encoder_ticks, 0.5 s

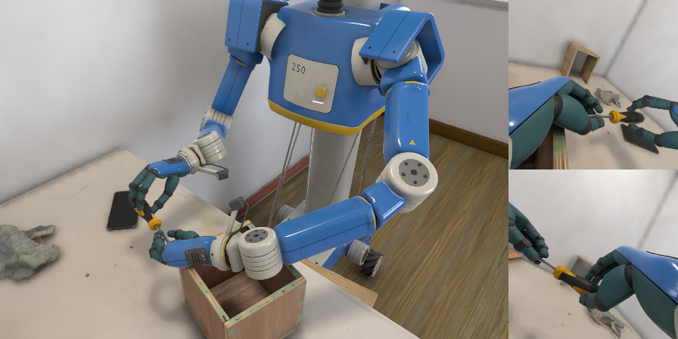R joints 16 18 -31 111 -42 -55 69, 637 -107 861, 76 3 -64, 63 -22 74, 25, tips 14 23 124, 23 62 125, 6 65 125. L joints 54 38 -55 65 137 -37 -4, 670 1 860, -28 -88 -38, -95 31 -2, 8, tips 15 -36 124, 24 -57 125, 6 -60 126. Torso joints 517. Base. Camera 1004 483 1443, -64 -49 -59, -61 79 0
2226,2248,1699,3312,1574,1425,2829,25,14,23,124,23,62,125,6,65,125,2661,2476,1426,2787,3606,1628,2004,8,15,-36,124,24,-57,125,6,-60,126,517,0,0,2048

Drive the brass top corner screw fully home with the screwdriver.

2431,2197,1872,3236,2088,1009,2606,10,17,50,116,22,51,121,6,54,120,2647,2462,1439,2769,3620,1616,1991,10,15,-34,124,24,-59,126,6,-58,125,517,0,0,2048
